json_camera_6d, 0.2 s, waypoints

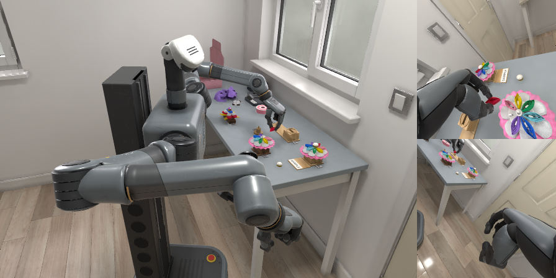R 157 243 690, 1 87 49, 79 -31 53, 8, tips 17 29 108, 25 63 109, 6 44 75, -13 40 67. L 308 -59 1375, 3 87 49, -86 -23 46, 3, tips 16 -32 123, 24 -58 125, 6 -45 63, -14 -43 56. Base. Camera 757, -1 -87 -49
{"right": {"position": [0.157, 0.243, 0.690], "rotation": [-0.610, -0.388, 0.692, 0.793, -0.306, 0.527], "gripper": 0.008, "thumb": [0.017, 0.029, 0.108], "index": [0.025, 0.063, 0.109], "middle": [0.006, 0.044, 0.075], "ring": [-0.013, 0.040, 0.067]}, "left": {"position": [0.308, -0.059, 1.375], "rotation": [-0.511, 0.431, -0.744, -0.859, -0.230, 0.456], "gripper": 0.003, "thumb": [0.016, -0.032, 0.123], "index": [0.024, -0.058, 0.125], "middle": [0.006, -0.045, 0.063], "ring": [-0.014, -0.043, 0.056]}, "base": [0.000, 0.000, 0.000]}

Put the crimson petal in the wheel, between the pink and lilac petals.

{"right": {"position": [0.157, 0.243, 0.690], "rotation": [-0.609, -0.387, 0.692, 0.793, -0.306, 0.527], "gripper": 0.008, "thumb": [0.017, 0.029, 0.108], "index": [0.026, 0.063, 0.109], "middle": [0.006, 0.044, 0.075], "ring": [-0.013, 0.040, 0.066]}, "left": {"position": [0.286, -0.051, 1.390], "rotation": [-0.512, 0.427, -0.745, -0.859, -0.240, 0.452], "gripper": 0.000, "thumb": [0.018, -0.039, 0.122], "index": [0.023, -0.050, 0.122], "middle": [0.006, -0.045, 0.063], "ring": [-0.013, -0.042, 0.057]}, "base": [0.000, 0.000, 0.000]}
